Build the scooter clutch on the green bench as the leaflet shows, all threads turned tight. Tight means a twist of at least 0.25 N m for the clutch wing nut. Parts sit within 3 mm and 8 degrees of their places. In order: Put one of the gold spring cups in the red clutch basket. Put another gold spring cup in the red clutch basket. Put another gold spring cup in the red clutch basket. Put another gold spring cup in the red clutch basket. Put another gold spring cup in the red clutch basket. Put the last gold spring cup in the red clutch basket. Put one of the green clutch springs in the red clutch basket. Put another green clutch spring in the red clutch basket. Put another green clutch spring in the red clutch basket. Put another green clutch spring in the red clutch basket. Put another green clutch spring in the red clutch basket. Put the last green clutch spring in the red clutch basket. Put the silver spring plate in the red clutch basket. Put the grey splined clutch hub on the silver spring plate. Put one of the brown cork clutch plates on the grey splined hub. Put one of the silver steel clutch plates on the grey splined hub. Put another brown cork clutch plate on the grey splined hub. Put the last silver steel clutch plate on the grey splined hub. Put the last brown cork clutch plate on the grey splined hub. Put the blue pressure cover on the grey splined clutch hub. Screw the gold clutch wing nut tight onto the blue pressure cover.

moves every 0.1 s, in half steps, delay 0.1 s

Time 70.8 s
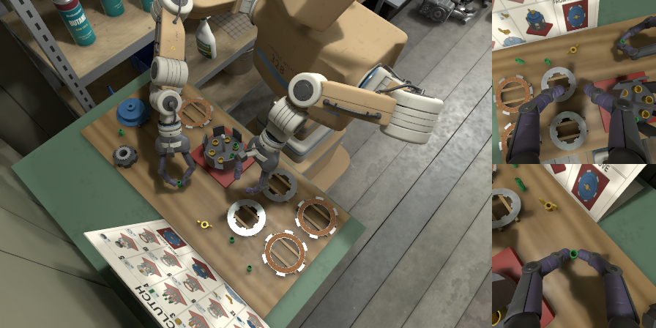C564 R456723346507579439401500489009t500487646i500512646e454658445 L503705334460587471441500581030t500524646i500477647e582635342

R532404544500486500500 L510516398
R546426560500476500500 L510518402
R558448576500468500500 L510526402
R564474582500464500500 L510534404
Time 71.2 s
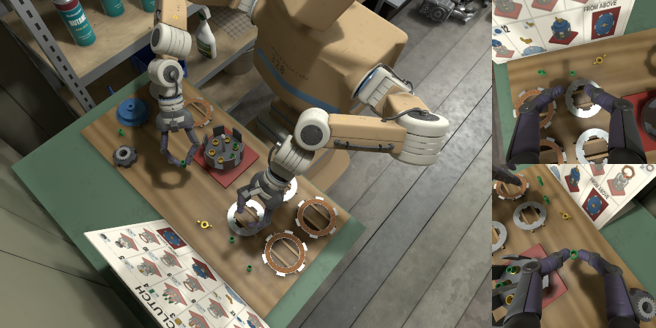C564 R463704354513579439402500479009t500487645i500512646e455646454 L505709312460587471441500581030t500524646i500477647e587641335

R564498580502464498500e480488552 L512542408
R554524560502472498500 L512544424
R538552532502484498500 L510540442
R520564510 L506526464
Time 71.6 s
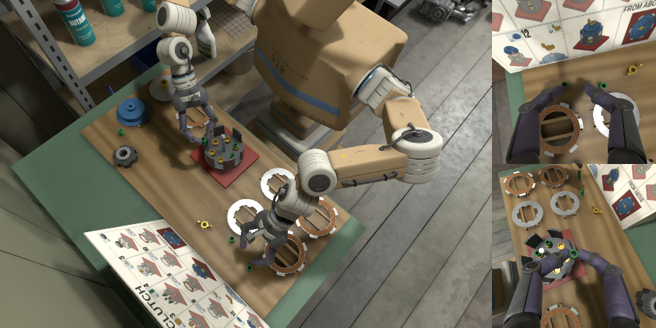C564 R476704369526579444410500457009t500487645i500512646e450643466 L507718292460587471441500581030t500524646i500477647e587650329

R508560502500498500500 L502512484
R506542502
R504518502
hold
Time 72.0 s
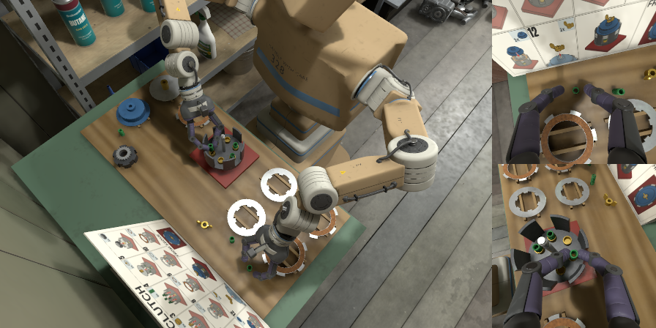C564 R478716370528579445411500455009t500487645i500512646e447648464 L508723287460587470441500581030t500524646i500477647e587653327

R500498502
hold
hold
R500498502
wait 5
L500496504
hold
hold
hold
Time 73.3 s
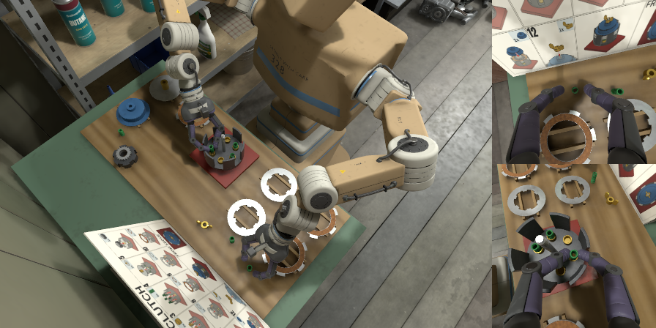C564 R478717370528579445411500455009t500487645i500512646e447649463 L508722287460587470441500581030t500524646i500477647e587652328

R500498504
R500500504
R500504504
R500508504
R500508502
R500508502
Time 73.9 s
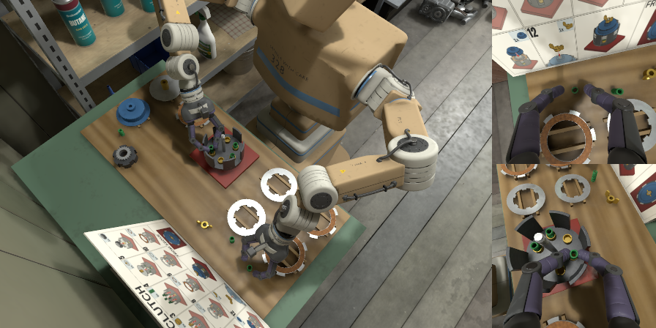C564 R478718370528579445411500455009t500487645i500512646e447650463 L508722287460587470441500581030t500524646i500477647e587652328

R502510502
R502510504
R500508502
R500504502
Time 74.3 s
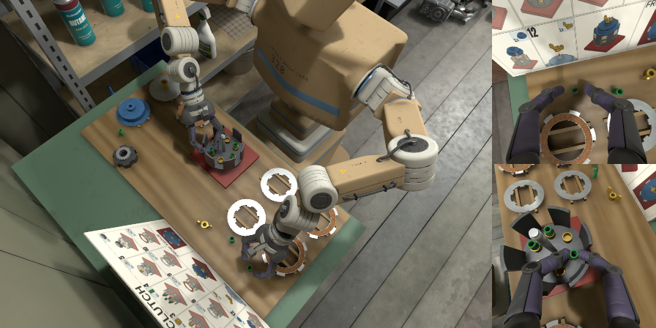C564 R478721370528579445411500455009t500487645i500512646e446651463 L508722287460587470441500581030t500524646i500477647e587652328

hold
hold
Rt500506498i500491497 L502514504t500497500i500503500
Rt500502499i500496499 L502532504t500497499i500505499
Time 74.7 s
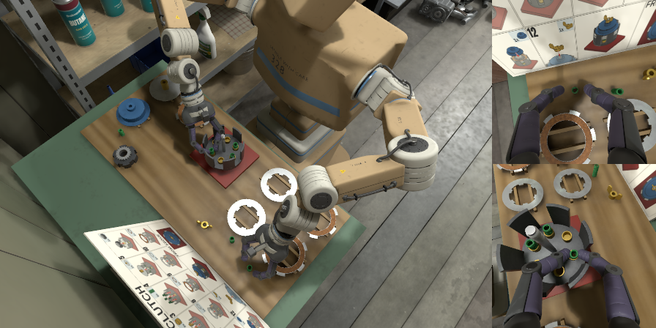C564 R478721370528579445411500455009t500487645i500512646e446651463 L508722287460587470441500581030t500524646i500477647e587652328

Rt500499500i500501500 L500540504t500499500i500501500
R500494502t500497500i500503500 L500534502t500496499i500505499
R500472504t500496500i500504500 L502518504t500496500i500504500
R496446506 L502504504t500496500
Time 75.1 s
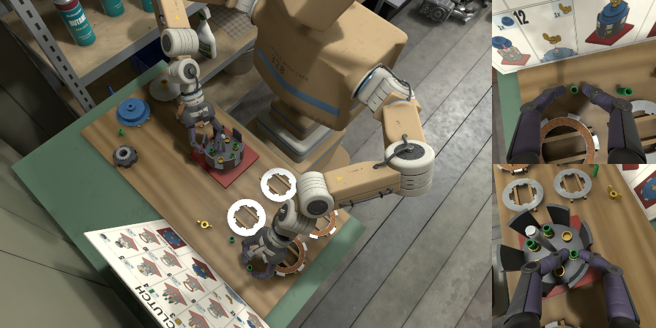C564 R478721370528579445411500455012t500485646i500514646e446651463 L508730287460587470441500580024t500521646i500480646e587656326

R488422510i500503500 Lt500497501i500504501
R476412514500504500500t500494500i500506500 Lt500496500i500504500
R454426520502514500500i500506500 Lt500496500i500505500
R432450526504526500500 Lt500495500i500505500
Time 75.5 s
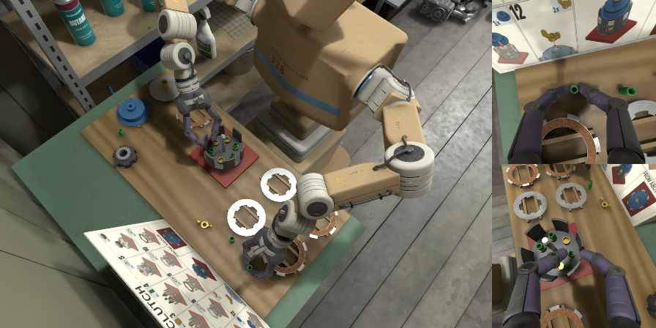C564 R475707372527579444410500456021t500481646i500518646e448645467 L508731288460587470441500581014t500516646i500485647e587657326

R420478528504536502500t500498500 Lt500499500i500501500
R420500528504540502500 L500492504t500497498i500506497
R422510526504540502500i500501500 L500470510t500494497i500511495
R422512524506540502500 L498446524500502500500t500493497i500511495
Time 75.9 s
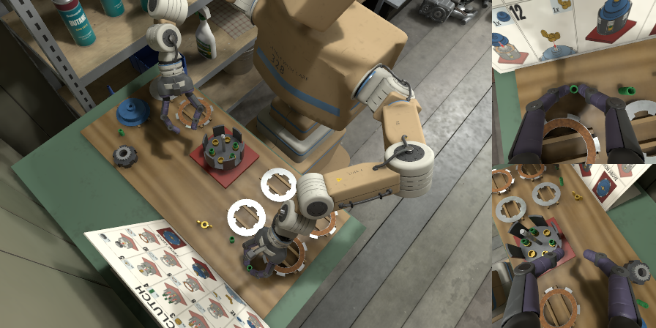C564 R460701377514580442403500478030t500476646i500523646e447642475 L508731288460587470441500581011t500514646i500487647e587657326

R424512524506538500500 L494434552500508500500t500492497e502458520
R424510524504538500500 L492436578500514500500
R422512526504540502500 L490448598500518500500
R424516524504540500500 L490464604500520500500
